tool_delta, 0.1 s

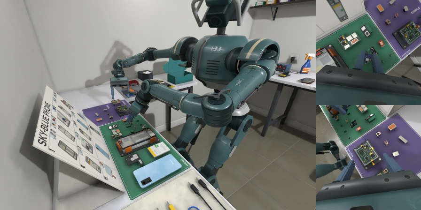R -241 370 868, 8 82 -57, -99 -1 -15, 83. L -147 396 648, -52 84 15, 28 0 96, 22. Base. Camera 454, -1 45 89, 100 2 0

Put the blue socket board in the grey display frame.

R500500500500500500500 L468486480514500478498 B500500500
